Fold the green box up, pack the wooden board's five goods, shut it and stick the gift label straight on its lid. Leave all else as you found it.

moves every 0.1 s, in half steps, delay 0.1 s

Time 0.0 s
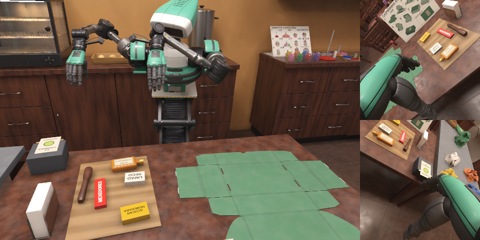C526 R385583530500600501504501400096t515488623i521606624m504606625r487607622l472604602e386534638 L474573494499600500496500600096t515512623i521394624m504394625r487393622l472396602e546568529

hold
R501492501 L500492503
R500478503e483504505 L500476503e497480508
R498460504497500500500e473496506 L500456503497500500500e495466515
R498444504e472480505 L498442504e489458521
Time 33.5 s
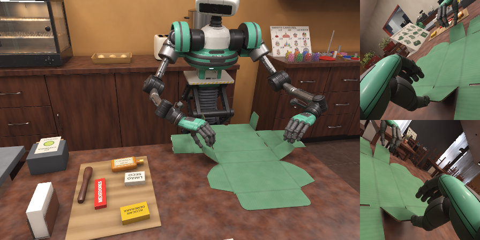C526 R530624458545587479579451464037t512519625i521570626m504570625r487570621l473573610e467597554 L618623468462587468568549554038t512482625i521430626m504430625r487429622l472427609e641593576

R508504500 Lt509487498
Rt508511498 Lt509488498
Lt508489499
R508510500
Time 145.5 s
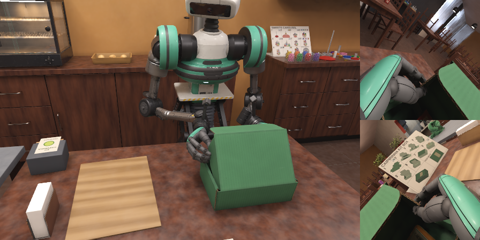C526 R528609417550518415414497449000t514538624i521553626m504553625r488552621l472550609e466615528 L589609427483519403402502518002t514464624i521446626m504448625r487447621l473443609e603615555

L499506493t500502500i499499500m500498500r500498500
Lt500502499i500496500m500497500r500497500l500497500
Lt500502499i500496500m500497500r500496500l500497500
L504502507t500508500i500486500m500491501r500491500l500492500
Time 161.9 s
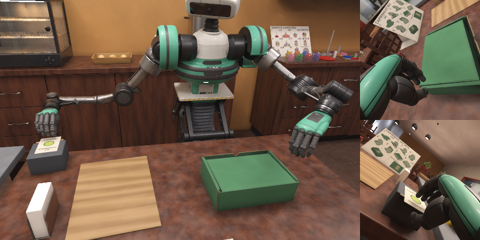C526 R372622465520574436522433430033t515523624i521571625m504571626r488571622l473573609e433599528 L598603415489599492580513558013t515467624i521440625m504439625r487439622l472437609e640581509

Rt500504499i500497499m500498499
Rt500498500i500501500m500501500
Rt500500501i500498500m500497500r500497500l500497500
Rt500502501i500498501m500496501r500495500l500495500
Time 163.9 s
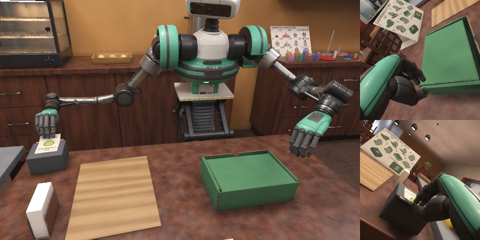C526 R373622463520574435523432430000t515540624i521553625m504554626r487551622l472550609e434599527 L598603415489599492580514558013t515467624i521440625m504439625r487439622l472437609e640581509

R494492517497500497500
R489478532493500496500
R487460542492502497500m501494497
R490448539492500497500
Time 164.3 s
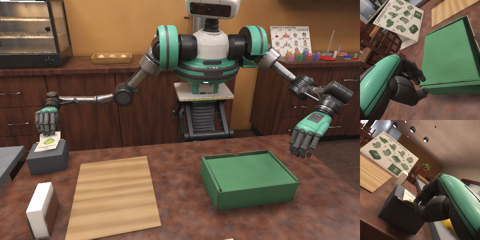C526 R371619467521571433521430432000t515541623i520553625m504552625r488549622l472550609e433599528 L598603415489599492580513558013t515467624i521440625m504439625r487439622l472437609e640581509

R495432527493500498500t501505498m500498499
R495418515494500497500t501505499
R495412510496500498500t501504499i500496499m500499500
R495416510e487488510
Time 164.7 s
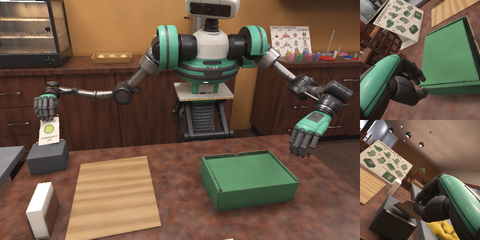C526 R370604472522568430520426435000t515541624i520553625m504551625r488548621l472550609e433598530 L598603415489599492580513558013t515467624i521440625m504439625r487439622l472437609e640581509

R500446506497498500500e491492511
R501480504
R500498500499500499500
hold
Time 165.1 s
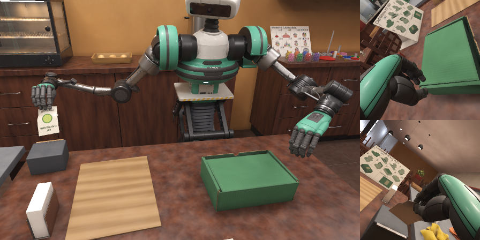C526 R370595473522567429520425437000t515541624i521553625m504551625r488548621l472550609e431596532 L598603415489599492580513558013t515467624i521440625m504439625r487439622l472437609e640581509

R507500493 L499500499500504500500
R541498467503506500500 L486506494502518496500
R580494436506512500500 L471512489503534492500
R603490417508514500500t500506498i500495498m500498499l500499500 L462518486506542489500
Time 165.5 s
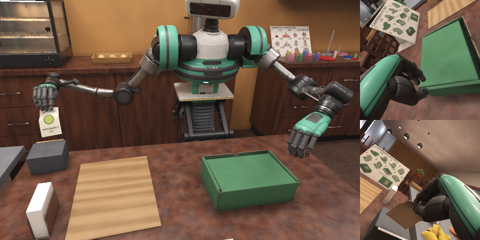C526 R375595469520568429518426435000t515541624i521553625m504551625r488548621l472550609e434599531 L596604415490599493585512551013t515467624i521440625m504439625r487439622l472437609e639580507

R609490414507514499500t500507498i500494498 L466516488506540489500
R607490416507514499500t500508498m500497499 L479508492504526493500
R607490416507514499500t501509497i499494498
R607488416507514499500i499493498
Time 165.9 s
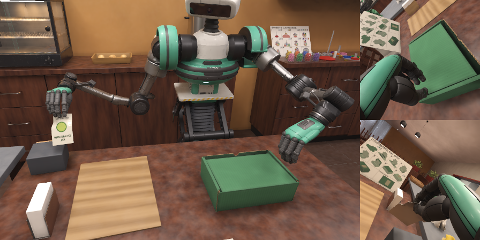C526 R397593451513572432511430429000t515541624i521552625m504551626r488548621l472549609e452610528 L591606412495600499595505530013t515467624i521440625m504439625r487439622l472437609e632577497

R607490416506516500500i499493497m501497498
R606490414507516502500e571516480 L500500500
R603490414508514500500e563510479
R603488414507514499500e531504504
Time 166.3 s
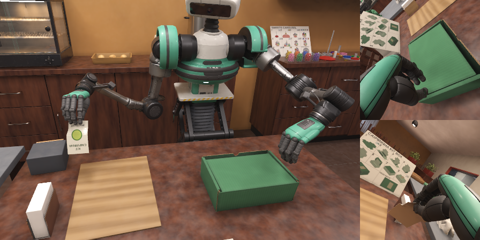C526 R418591434505576435504435425000t515541624i521552625m504551625r488548621l472549609e467615526 L591606413496600499595505531013t515467624i521440625m504439625r487439622l472437609e631577497

R604490415507514499500e495500524
R606492417507514502500e470496520
R606492414507514502500e461492496
R606492414507514499500e457490469
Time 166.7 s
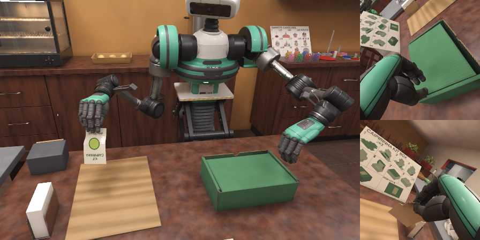C526 R440589417499579439496439421000t515541624i521552625m504551625r488548621l472549609e468615527 L591606413496600499595505531013t515467624i521440625m504439625r487439622l472437609e631577497

R606492414507514499500e478490441
R607494418507514502500e508492421
R611492423506512500500e524490417
R617496437503508500500e518488431
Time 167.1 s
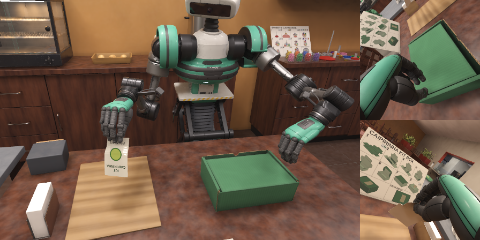C526 R462587400493582443488443419000t515541624i521552625m504551625r488548621l472549609e464613516 L591606413496600499595505531013t515467624i521440625m504439625r487439622l472437609e631577497

R622496454497502500500e523490448
R622500478493496501500e514494471
R623502497490490498500e514500492
R618504515487484498500e511504512
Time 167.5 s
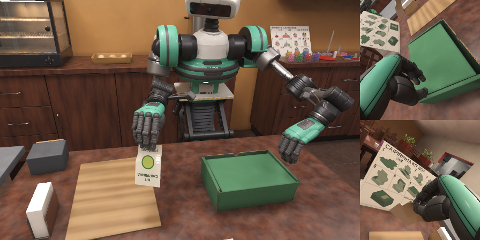C526 R487587392492581441488441420000t515541624i521552625m504551625r488548621l472549609e469612505 L591607413496600499595505531013t515467624i521440625m504439625r487439622l472437609e631577497

R617506528484480498500t501508498i500494498m500498500e501506521
R616508539483478499500t501507498m500499500e499510528
R616508542480478499500t501508498m500498500e506510530
R615508540480478499500t501509497i499493498m500497499e499506520
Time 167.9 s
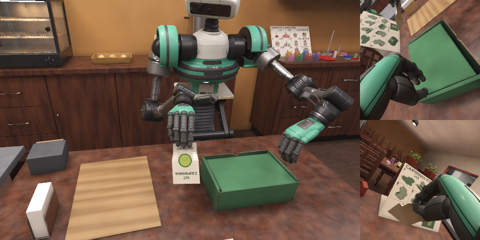C526 R512588398502574432498432426000t515541624i522552625m504551626r488548621l472549609e470613508 L591607413495600499595505531013t515467624i521440625m504439625r487439622l472437609e631577497

R615508540482478498500i499493497e504504516
R613508542483476499500t502510496i499492497e508504512
R613508542482476498500t502509497i499493498e508502503
R615508540482476498500t502507498i499494498e506500495
